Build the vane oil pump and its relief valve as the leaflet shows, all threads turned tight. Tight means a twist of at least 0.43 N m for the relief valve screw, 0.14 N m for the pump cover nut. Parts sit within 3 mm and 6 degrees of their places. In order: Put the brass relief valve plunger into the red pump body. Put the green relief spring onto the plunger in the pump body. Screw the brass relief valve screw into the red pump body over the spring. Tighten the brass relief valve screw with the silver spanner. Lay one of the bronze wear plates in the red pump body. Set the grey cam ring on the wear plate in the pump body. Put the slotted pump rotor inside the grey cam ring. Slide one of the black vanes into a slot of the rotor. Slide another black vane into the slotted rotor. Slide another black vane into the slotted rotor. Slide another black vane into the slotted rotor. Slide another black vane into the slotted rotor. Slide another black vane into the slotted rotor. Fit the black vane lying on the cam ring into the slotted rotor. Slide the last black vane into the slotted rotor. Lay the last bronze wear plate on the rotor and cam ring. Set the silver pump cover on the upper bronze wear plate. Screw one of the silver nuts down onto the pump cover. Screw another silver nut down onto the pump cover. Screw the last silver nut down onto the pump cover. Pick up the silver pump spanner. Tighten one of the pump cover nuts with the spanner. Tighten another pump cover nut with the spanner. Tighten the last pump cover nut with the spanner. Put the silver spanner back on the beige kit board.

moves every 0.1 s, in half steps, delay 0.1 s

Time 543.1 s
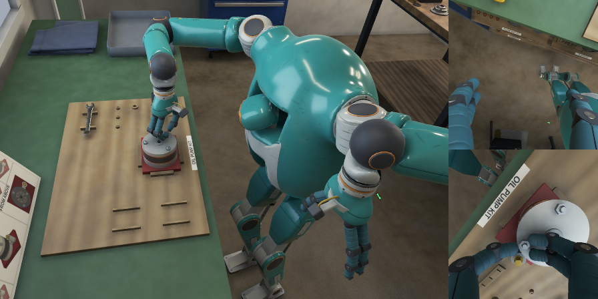C545 R469685452499600499462499407013t500484629i512515631m488515631e459637525 L560641337500600500457500590126t500575645i512426647m488426647e634595335

R500500500500392500500
R498500500500390502500e498488502
R498500500500390502500
R498500500500390500500
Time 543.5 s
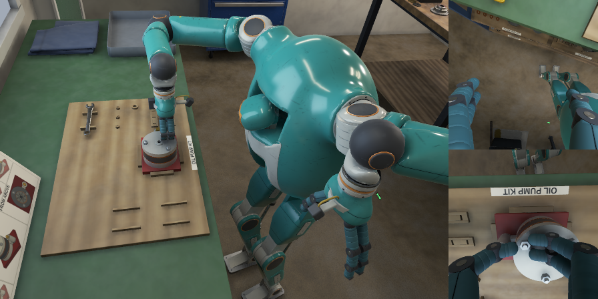C545 R469685452499600499541499409013t500484629i512515631m488515631e459635526 L560641337500600500457500590126t500575645i512426647m488426647e634595335

R498500498500390500500
R498500498500390500500
R500500498500392500500
R500500500500390502500
